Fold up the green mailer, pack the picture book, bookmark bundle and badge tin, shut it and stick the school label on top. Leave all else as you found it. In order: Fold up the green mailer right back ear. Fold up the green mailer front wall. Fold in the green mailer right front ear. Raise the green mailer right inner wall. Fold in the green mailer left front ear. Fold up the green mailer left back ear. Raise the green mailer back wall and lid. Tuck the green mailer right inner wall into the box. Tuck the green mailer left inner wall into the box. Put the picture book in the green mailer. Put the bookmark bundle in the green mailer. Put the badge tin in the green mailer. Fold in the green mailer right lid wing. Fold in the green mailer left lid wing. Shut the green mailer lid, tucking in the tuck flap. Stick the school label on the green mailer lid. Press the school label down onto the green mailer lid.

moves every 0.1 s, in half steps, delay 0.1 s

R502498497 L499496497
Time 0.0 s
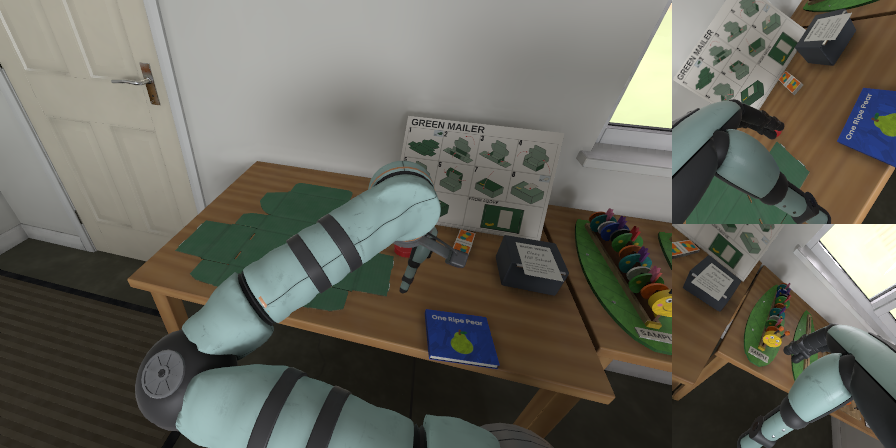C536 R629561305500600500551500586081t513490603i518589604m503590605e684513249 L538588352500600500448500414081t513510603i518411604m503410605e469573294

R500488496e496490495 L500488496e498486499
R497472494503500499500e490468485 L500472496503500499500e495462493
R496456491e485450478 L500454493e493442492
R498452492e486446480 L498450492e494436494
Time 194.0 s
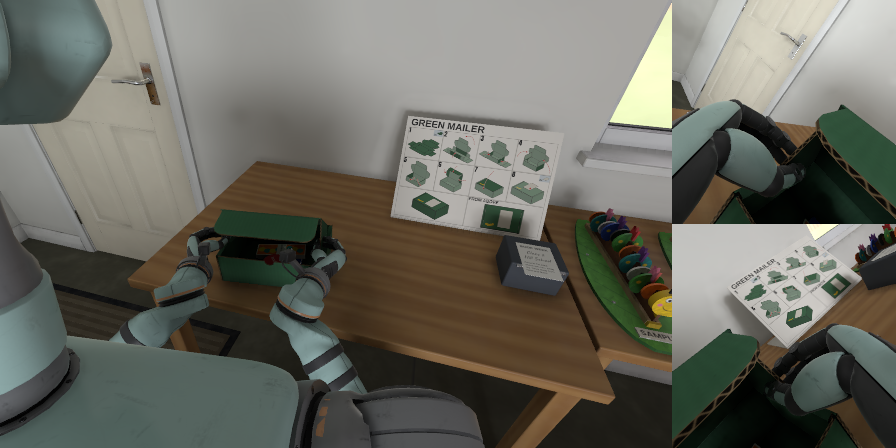C536 R498609392468515593594500533000t515534603i519546604m503547604e528634289 L443609397554515582583500445011t513471603i517449604m503448604e390634303

L471486458500512500500t499507501i500494501m500494501
L456482477499520502500m500496501e435492477
L445478496499528502500t499505500i500495500m500496500
L443472507498532503500t500503500i500497500m500498500
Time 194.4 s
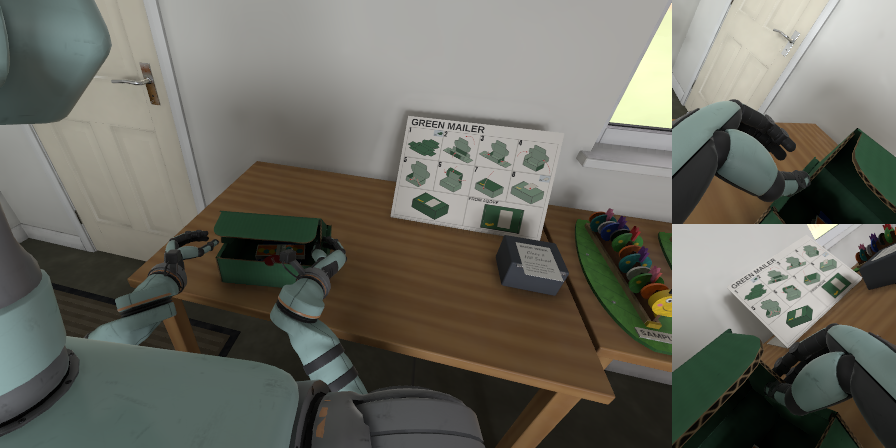C536 R498609392467515593594500533000t515535603i519546604m503547604e528634289 L435606389563516576577500436024t513479604i517443605m503442605e381634296

L453466510496530511500t500503500i500497500m500497500
L466462508495524520500t500503500i500497500m500497500
L475458507493520528500e421432558
L482456508493516533500t500503500i500497500m500497500e433426565
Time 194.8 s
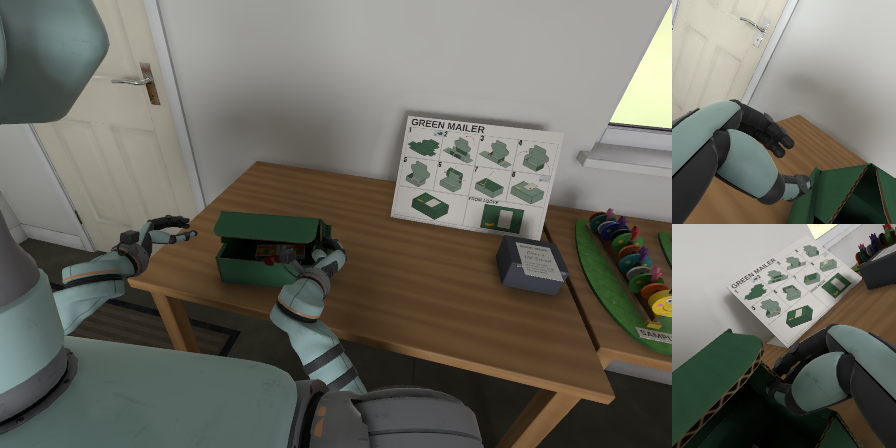C536 R498609392467515593594500533000t515535603i519546604m503547604e528634289 L426600391575527560561505421031t513482604i517439605m503439605e359624302

L485456510492514534500
L486456508492516534500t500503500i500498500m500498500
L484456507492516534500
L487456506490514533500t500503500i500498500m500498500
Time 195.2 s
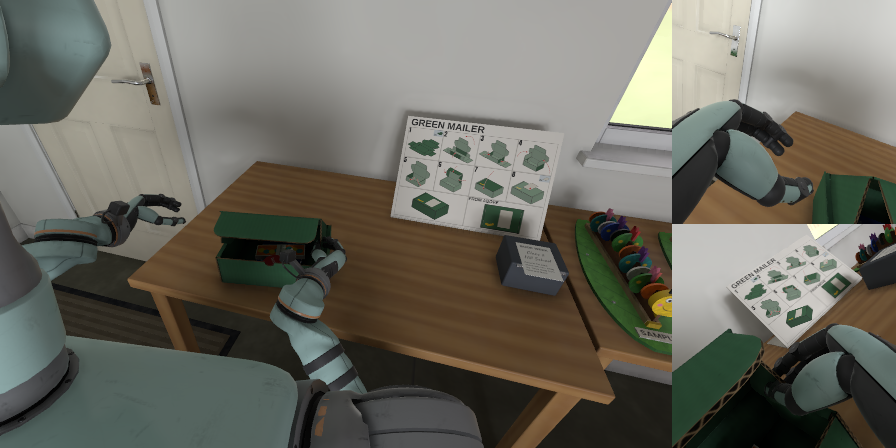C536 R498609392467515593594500533000t515535603i519546604m503547604e528634289 L422591392572549549548515414036t512485604i518436605m503436605e346607315

L496460507490514533500
L507466504493516533500i500498500m500498500
L522470501493516533500
L537476500490516533500t500501500i500498500m500498500
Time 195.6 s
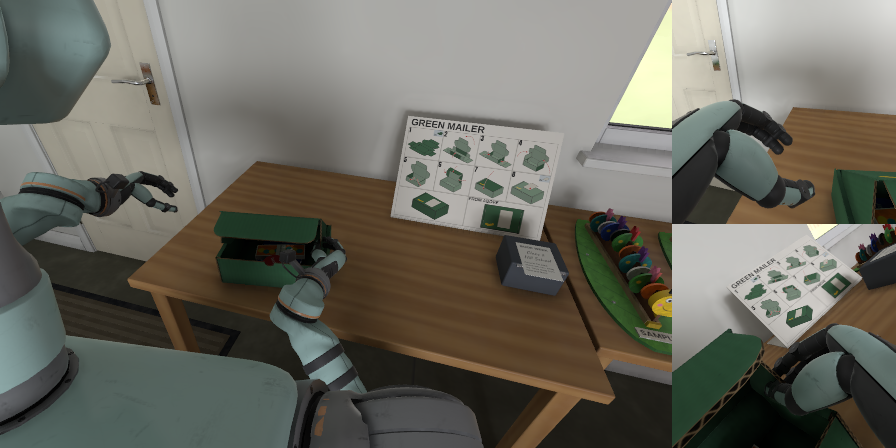C536 R497609392467515593594500533000t515535603i519546604m503547604e528634289 L422584394561569538534520408040t512487604i518434605m503434605e340589325

Rt499525485i498481490 L554482498492516534500
L567488495493516533500t500502500
L581494491493516533500
L591498490490514533500i500499500m500499500
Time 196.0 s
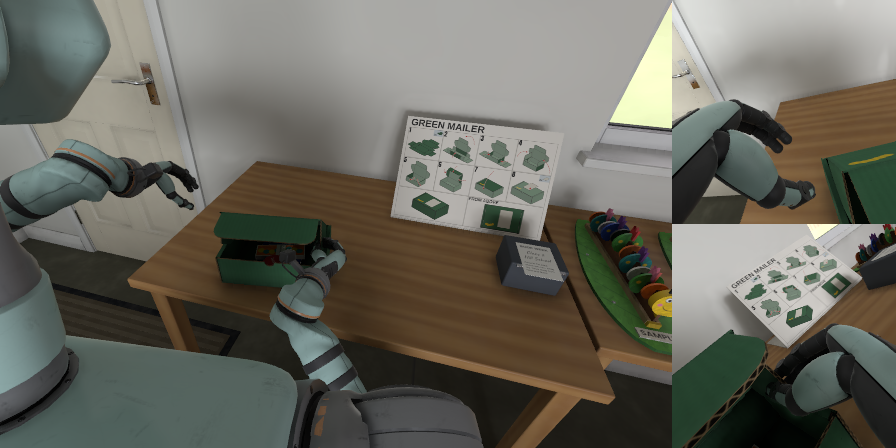C536 R497609392467515593594500533000t513535602i517546604m503547604e528634289 L436582393543587525515520403043t512489604i518433605m503432605e354578345

L596500490490514533500
L597500491493516533500t501501500i500498500m500499500
Ri500482491m501493497 L598500489493516533500
L596502488493516533500t500502500m500499500
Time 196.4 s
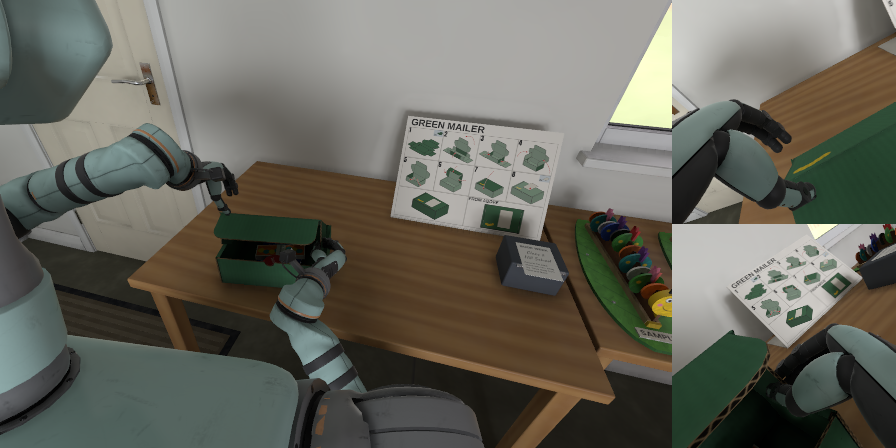C536 R497609392467515593594500533000t513535602i516546604m503547604e528634289 L454583391523596516501516401045t513489604i518432605m503432605e371572356

L596502488493516533500
L587502490492514530500
L551500492496508516500
hold
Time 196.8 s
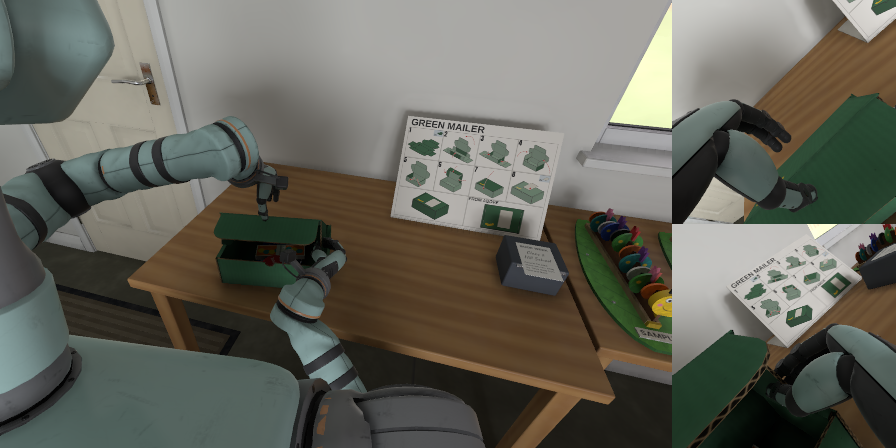C536 R498609392467515593594500533000t513535602i517546604m503547604e528634289 L473584389501600509488509401047t513491604i518431605m503431605e397562363

hold
hold
L501496498500500500500
L501496498
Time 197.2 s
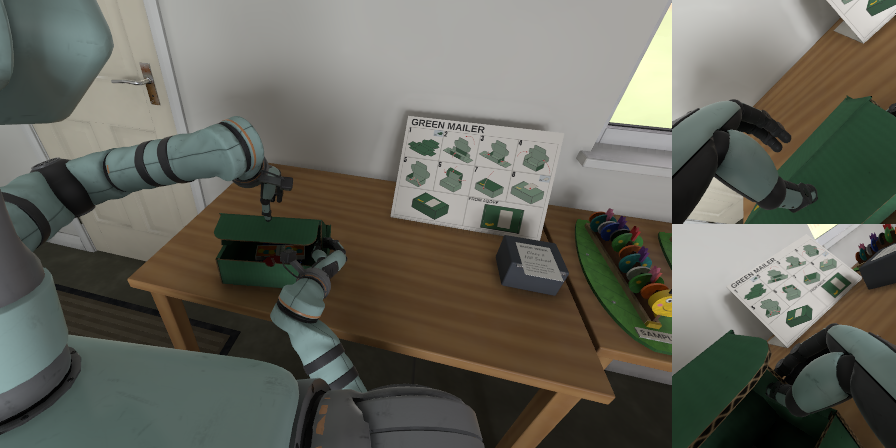C536 R498609392467516593594500533000t513535602i517546604m503547604e528634289 L473584389501600509488509401047t513491604i518431605m503431605e397562363

L501500494500496500500
L503506486500490500500
L505504487500490500500
hold
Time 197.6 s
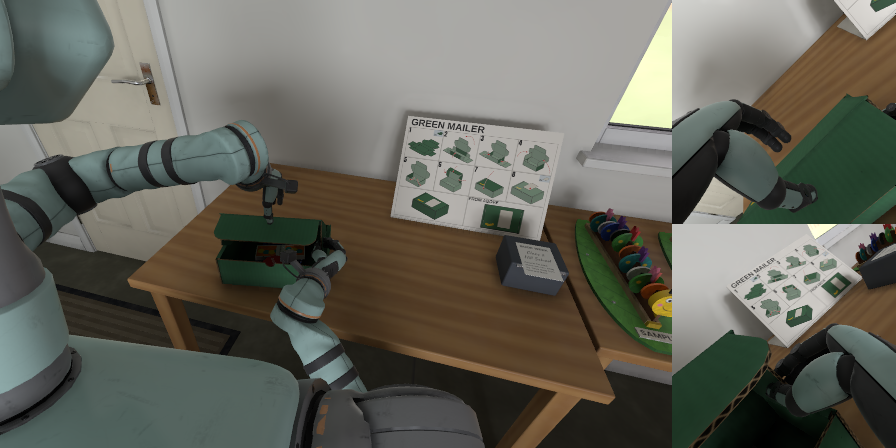C536 R498609392467516593594500533000t513535602i517546604m503547604e528634289 L474585387501600509492509401047t513491604i518431605m503431605e399561363

L499498497500498500500
hold
hold
L498504499e501518498
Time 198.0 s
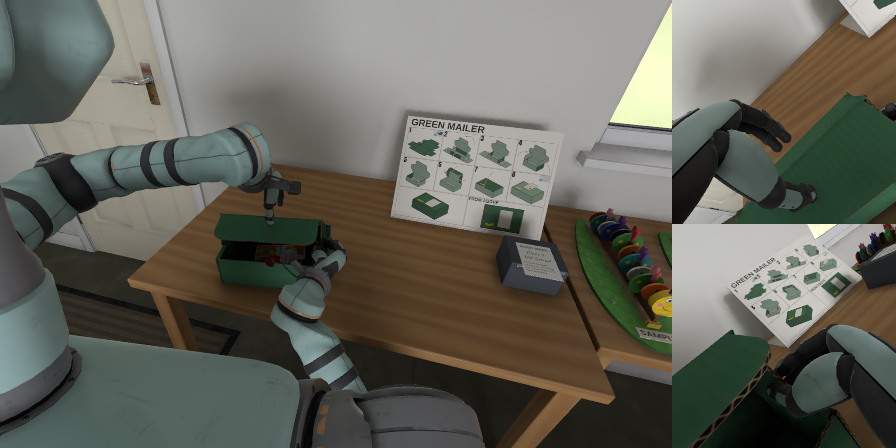C536 R498609392467516593594500533000t513535602i517546604m503547604e528634289 L474586387500600509494509401047t513491604i518431605m503431605e399560363

L500518500
Rt500520490i499486493m501496498 L499528502
Rt499515494i499489496m501498500 L499530502
Rt499507497i499495498m500499500 L498520499
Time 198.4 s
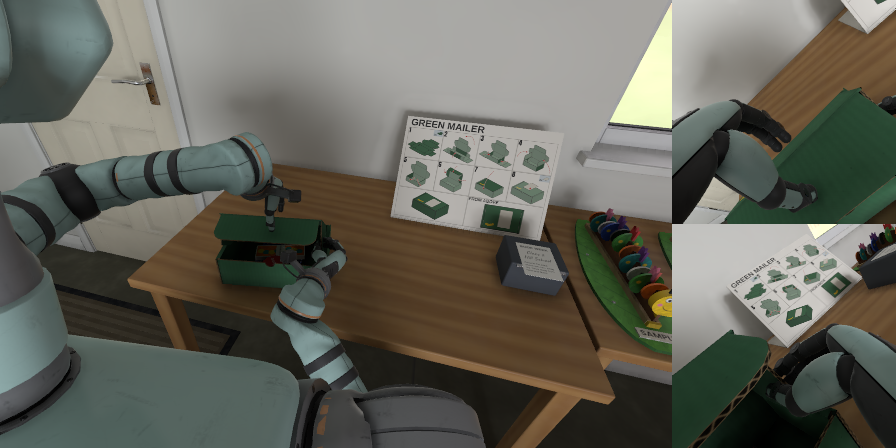C536 R498609392467516593594500533000t513535602i519546604m503547604e528634289 L474590388501600508494508401047t513491604i518431605m503431605e399564363

Rt499500500i499500500m499500500 L499506497
Rt500499500i500501500m499501500
Rt500499500i500501500m500502500
hold
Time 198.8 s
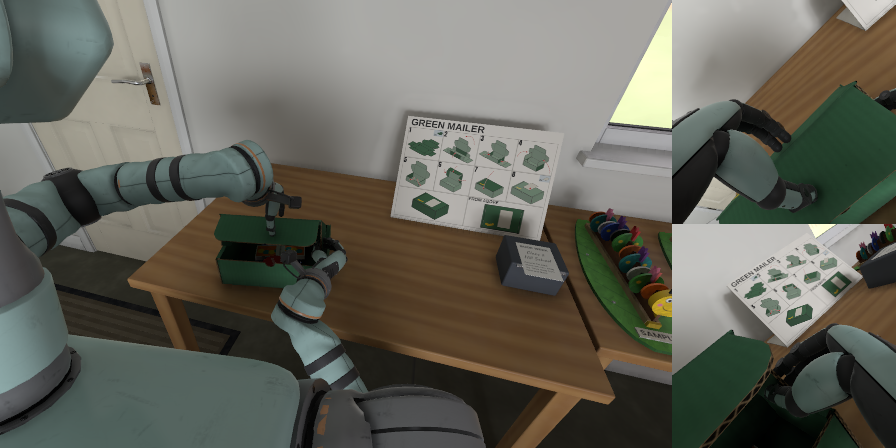C536 R498609392466516593594500534003t513533603i518548604m503548604e528634288 L474592388500600509494509401048t512491604i518431605m503431605e399566363

Rt500501499
Rt500497500i500503500m500503500
Rt500497500i500504500
Rt500497500 Lt501500500
Rt500498500i500501500 Lt501500501
R498494483t500494501i500504500m500504500
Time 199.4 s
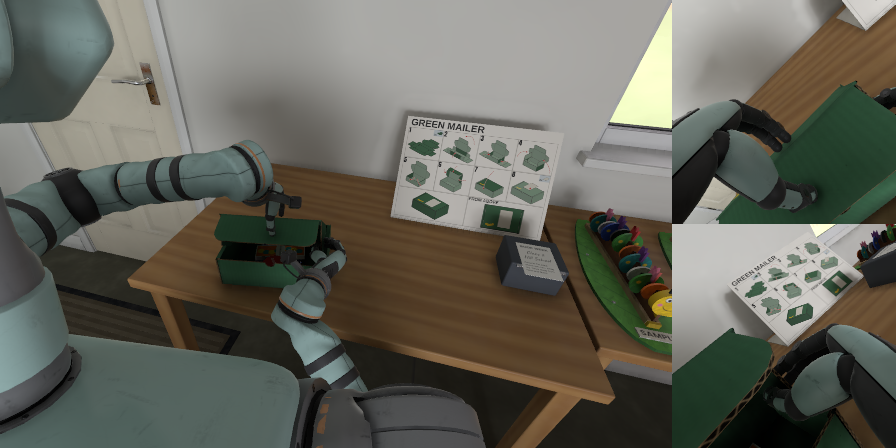C536 R497609392466516593594500534009t513530603i518552604m503551604e528634289 L474592388501600509494509401048t512491604i518431605m503431605e399566363

R500492459t500496502i500502501m500502501
R503490451501496494500t500493501i500505501m500506501
R503490458503486486500t500497501i500502501m500502501e530502464
R507494476505474475500t500495500i500503500m500504500e566490478
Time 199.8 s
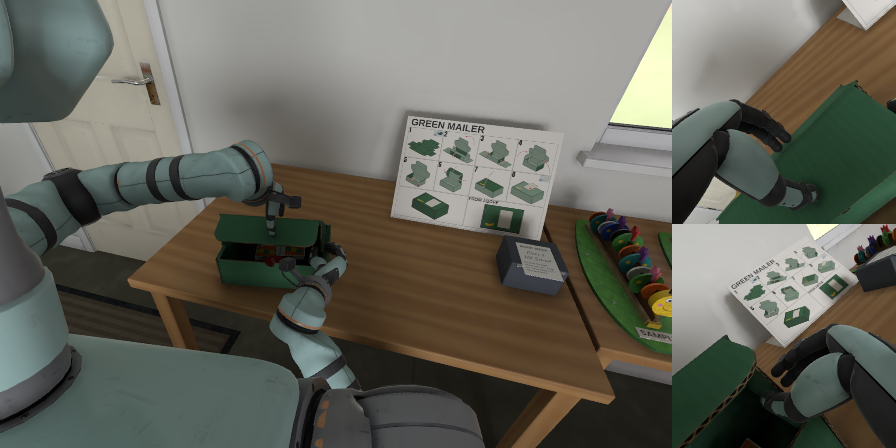C536 R498608385465516592593498535017t513525604i518555605m503555605e530635283 L474592388501600509494509401048t513491605i518431605m503431605e399566363

R512496495507464463500t500499500i500501500m501500500e612466502
R515496506508458454500t500497500i500502500m500502500 Lt500500499
R514496508508454454500t500499500i500501500m501500500
R513496510508454454500t500498500i500502500m500502500
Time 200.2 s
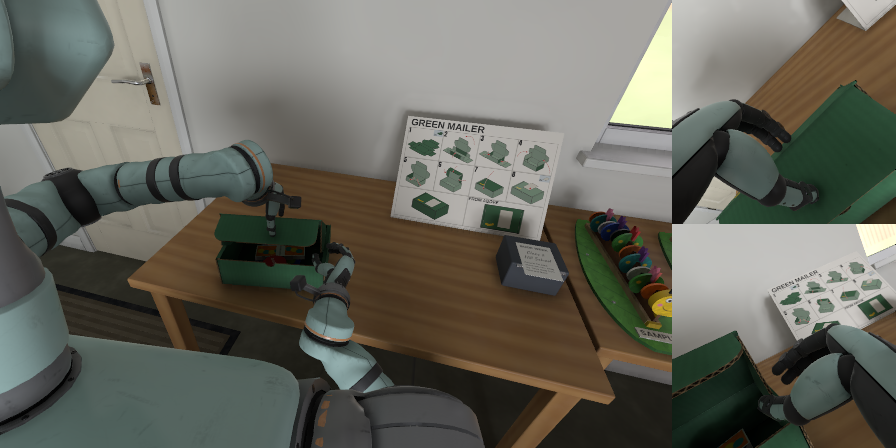C536 R500608383446525580574469560024t513521604i518558605m503558605e557624283 L474592388501600509494509401048t513491605i518431605m503431605e399566363

R513496510508454454500t500499500i500501500m500501500e607400534
R510494510508454454500t500499500i500501500e592394536
R508494509508454454500e570396538 Lt499500500
R508494509508454454500t500499500i500501500m500501500e554400538
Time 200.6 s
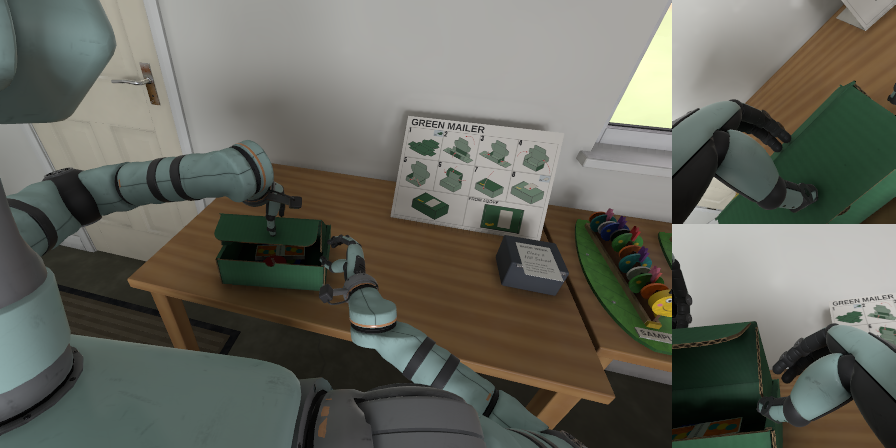C536 R502608385433543561534445576026t513520604i518559605m503559605e577602290 L474592388500600509494509401048t513491604i518431605m503431605e399566363

R508494509509454452500e540406539
R508494509509456452500e527410541
R508494509508456454500t500499500
R506494510506454453500
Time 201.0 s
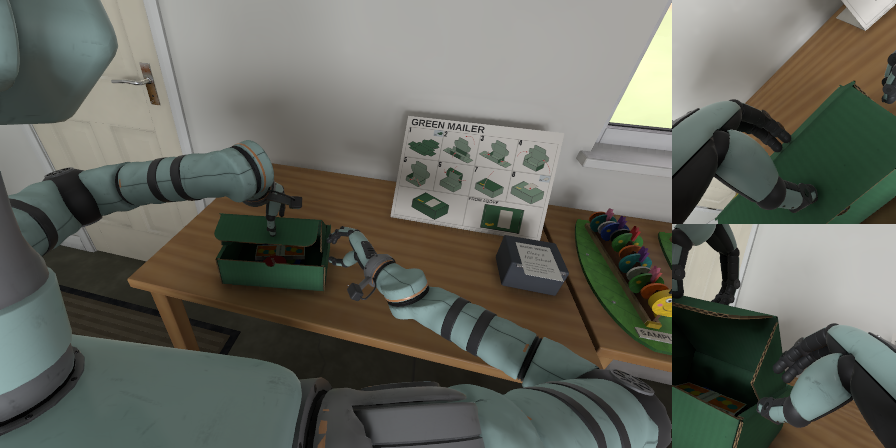C536 R504609387435563542486436575028t512519604i518560605m503560605e584582298 L474592388500600509494509401048t512491604i518431605m503431605e399566363

R504494509506454453500
R507494508508454454500i500501500m500501500
R505494507508456454500
R499506506505462459500
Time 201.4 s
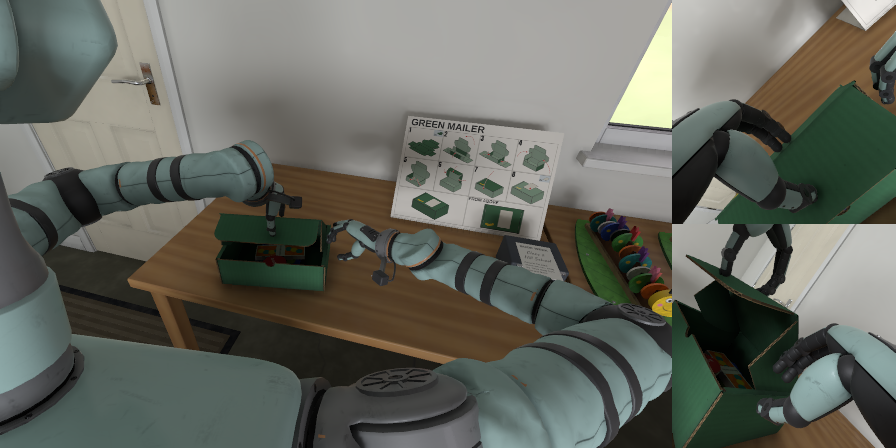C536 R506609389447580527445443561029t512519604i518560605m503560605e584571306 L474592388500600509494509401048t512491604i518431605m503431605e399566363

R491526504504470468500
R487534502502482480500 Lt500500501
R488530500
R492518498501498498500
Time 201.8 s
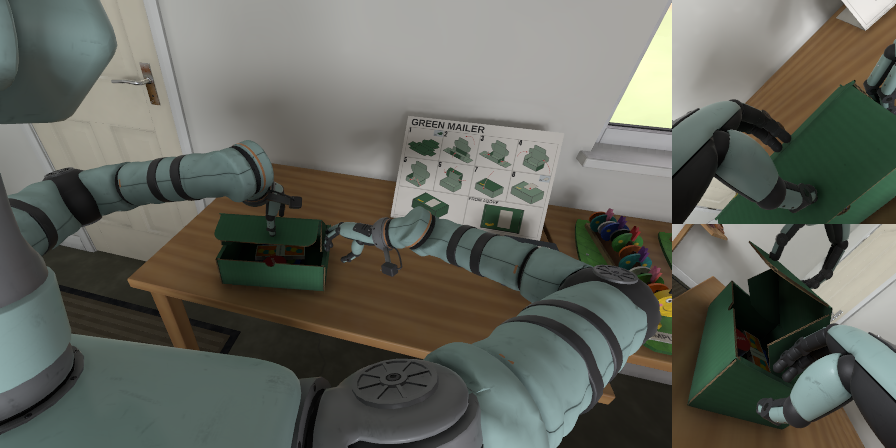C536 R506614390462590520421457544029t512519604i518561605m503561605e580566313 L474592388500600509494509401048t512491604i518431605m503431605e399566363

R495506497 Lt501500500
hold
Ri500498500 Lt500499499i500501500
Lt500494499i500504500m500502500
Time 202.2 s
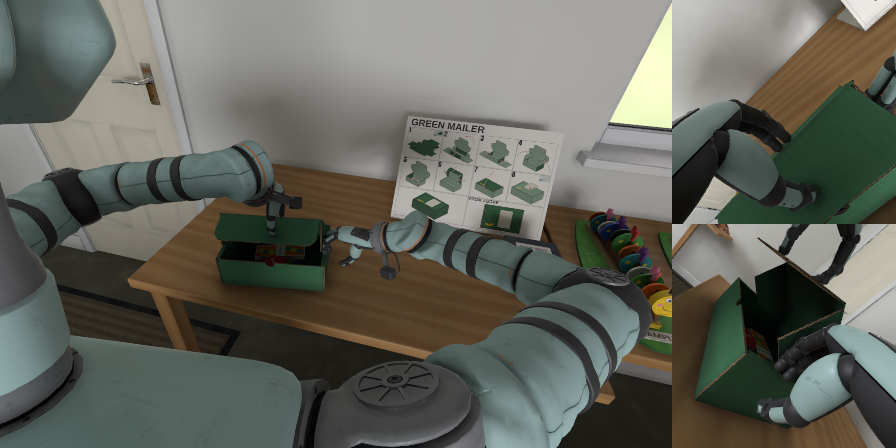C536 R505616390462590521420457543030t512519604i517562605m503561605e580567314 L474592388500600509494509401048t513491605i518431605m503431605e399566363

Ri500498500
Ri501497500 L497498501t500494500i500506500m500504500
L495500501t500495500i500506500m500504500
L493500500t500497500
Lm500503500
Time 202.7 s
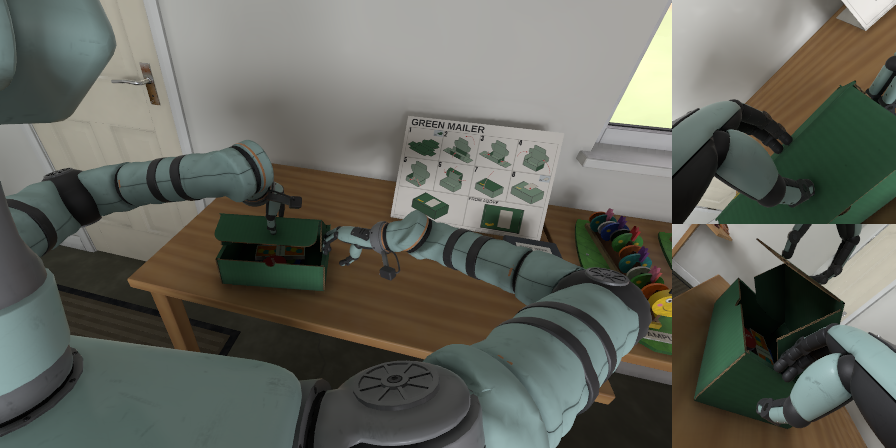C536 R505616390462590521421457542030t512519604i518562605m503561605e580567314 L474592388500600509494509401039t513486604i518435605m503434605e399566363

Ri500497500
Lt500501500
Ri500497500 Lt500502500i500501500
L497502501510500499500m500501500
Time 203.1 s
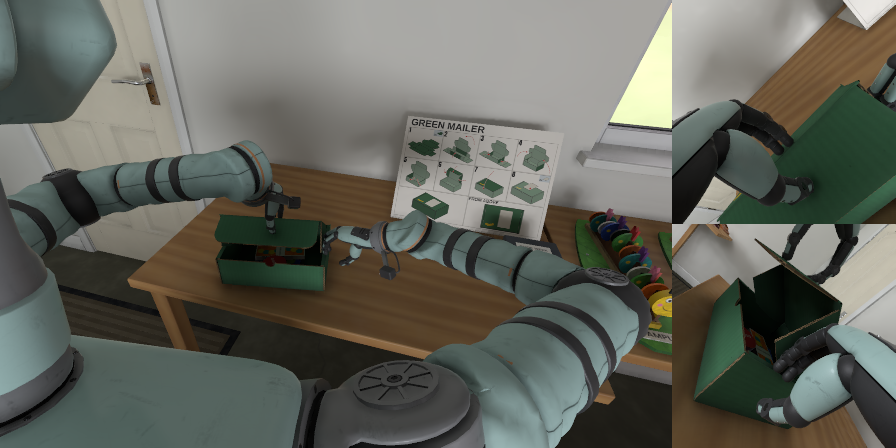C536 R505616390462590521421457543030t512519604i518561605m503561605e580567314 L474593388500600509494509401036t513485604i518437605m503435605e398566363

Ri500496500 L497510501524500498500
L496518502532500497500
L499522506532500497500
L500526512524500498500
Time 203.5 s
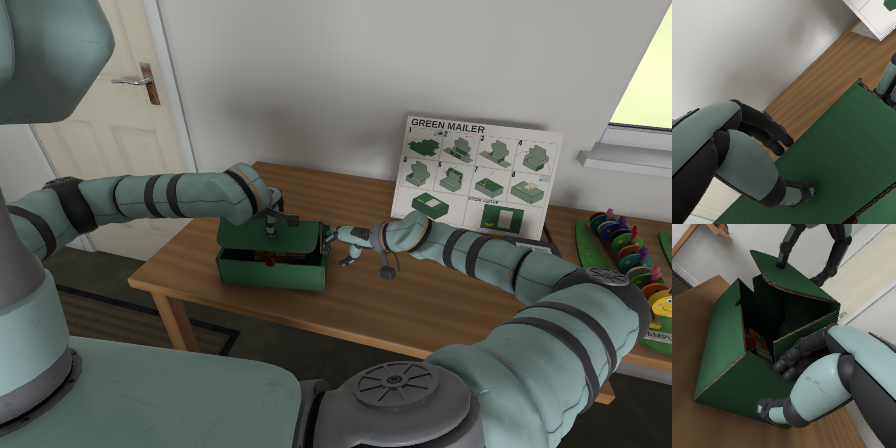C536 R505616390462590521421457543030t512519604i517561606m503561605e579567314 L474595389502597526494526404039t513488604i518437605m503436605e397570362

L499530518516500500500t500499500
L498532520509500500500
L498534515
L498532508503500499500
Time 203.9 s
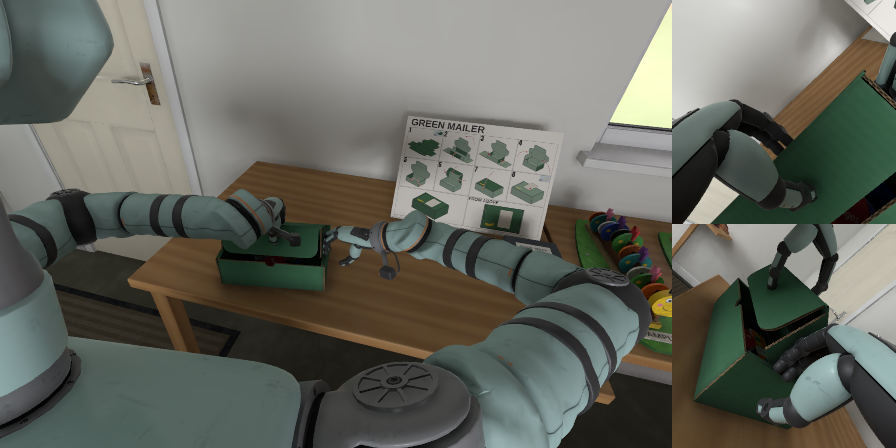C536 R505616390462590521421457543030t512519604i517561606m503561605e579567314 L474601393502593536494536407041t513491604i518437605m503436605e397575361

Ri501496499 L497528501505500499500
L496522495503500499500
L497518494496500500500
L497516494488500500500i500499500
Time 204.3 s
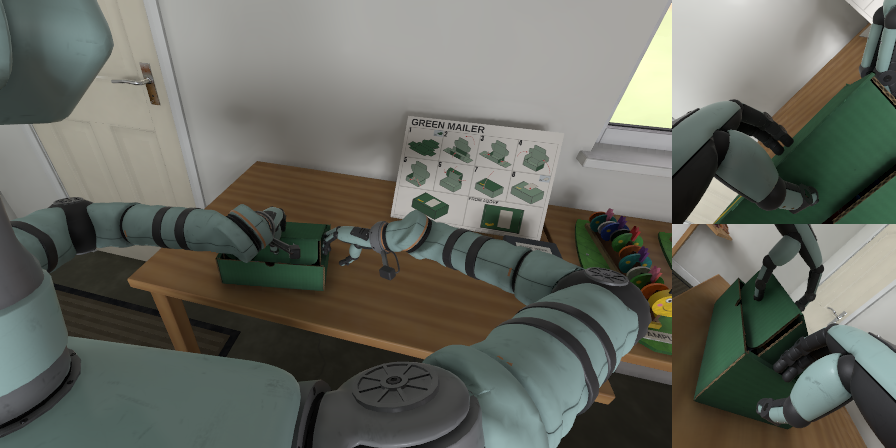C536 R505616390462590521421457543030t512519604i518561605m503561605e579568314 L474607392503593536494536407045t513493604i518437605m503435605e396579360

Ri501495500 L497516494481500501500
L497516494476498502500
L499514495474498501500e503494502
L499514490476500502500
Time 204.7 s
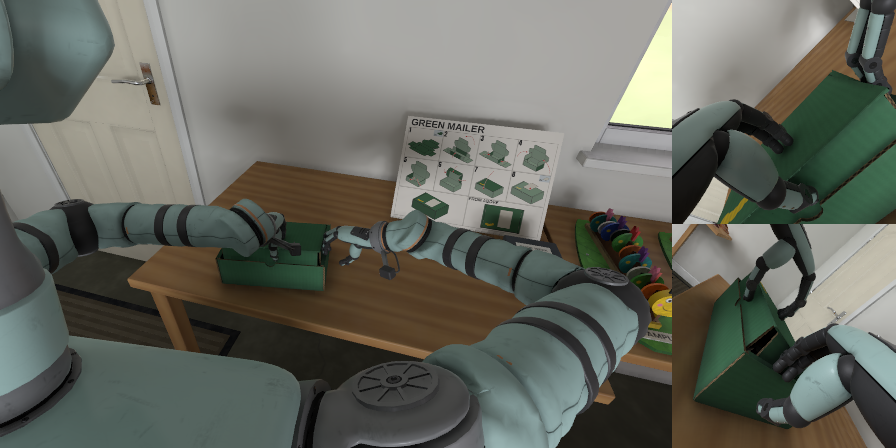C536 R505616390462590521421457543030t512519604i518561606m503561605e579567314 L474610390502597523494523403045t513492604i518436605m503433605e397579360

Ri500495499 L497514485476500502500i500501500
L499512481481500501500
L499510481488500500500t500502500i500495500m500498500
L498510487t500503500m500496500
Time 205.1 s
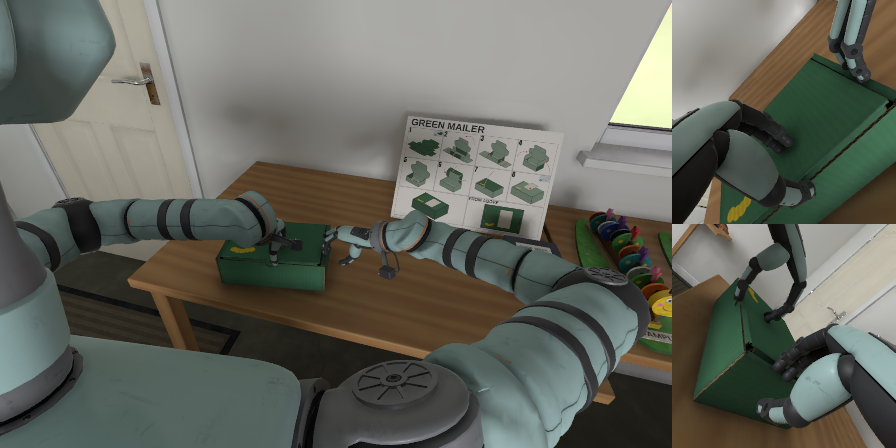C536 R505616390462590521421457543030t512519604i518561605m503561605e579567314 L474613387501600509494509401040t513488604i518436605m503434605e397578361

L500510493i500495500m501496500
L498506496
L498502499m501498500
Ri500494500 Lm500499500
